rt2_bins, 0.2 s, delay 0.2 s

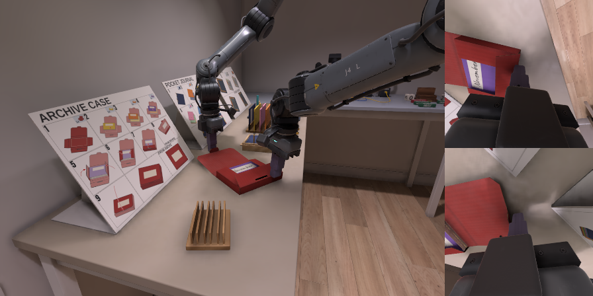R 378 -231 28, 0 0 -100, 51 -86 0, 0. L 191 2 37, 8 -14 -99, -50 85 -16, 0. Base. Camera 351 628 365, -1 -93 -37, -100 3 -4

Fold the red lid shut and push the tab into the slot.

0 127 132 133 128 128 128 255 128 128 128 128 128 128 251 128 128 128
